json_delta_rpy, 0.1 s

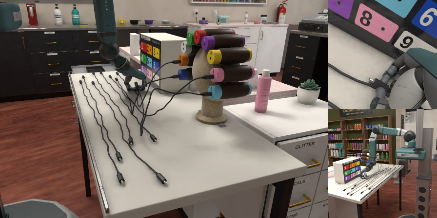R 570 103 -5, 2 21 -98, 99 -13 0, 0, tips 18 35 105, 19 55 106, 6 44 70. Camera 253 -1036 370, 34 87 -36, 93 -36 2

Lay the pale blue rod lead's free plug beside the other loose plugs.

{"arm": {"position": {"x": -0.1, "y": 0.0, "z": 4.5}, "index": {"index_x": 0.3, "index_y": -1.1, "index_z": 0.2}, "middle": {"middle_x": 0.0, "middle_y": 0.1, "middle_z": -1.8}}}
